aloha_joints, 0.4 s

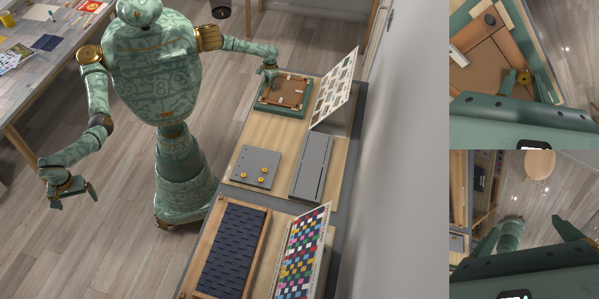R joints 75 -4 38 55 68 159 78, 576 -360 402, 0 1 -100, 0 -100 -1, 110. L joints -51 7 67 90 79 -92 -118, -134 576 85, 0 0 -100, -97 -26 0, 36. Torso joints 489. Base. Camera 1355 40 1510, -61 10 -79, 24 97 -6
[-0.895, 0.131, 1.174, 1.578, 1.383, -1.598, -2.057, 0.32, 1.310, -0.066, 0.662, 0.964, 1.183, 2.784, 1.370, 1.00, 0.489, 0.000, 0.000, 0.000]

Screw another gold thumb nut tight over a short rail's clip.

[-0.898, 0.110, 1.215, 1.680, 1.418, -1.705, -1.914, 0.32, 1.310, -0.063, 0.660, 0.960, 1.187, 2.783, 1.373, 1.00, 0.489, 0.000, 0.000, 0.000]
